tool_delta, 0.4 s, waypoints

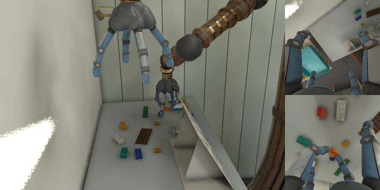R 118 671 1497, 0 100 0, -94 0 35, 25, tips 0 -19 178, 127 0 172, 0 26 178, -116 0 177. L -33 218 782, 0 100 0, -29 0 96, 195, tips 0 110 179, 110 0 179, 0 -110 179, -110 0 179. Camera 769, -2 37 93, 100 5 0

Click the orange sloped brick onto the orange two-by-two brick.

R419474500500499550485t500519489i502500499m499470482r500500500 L500500500
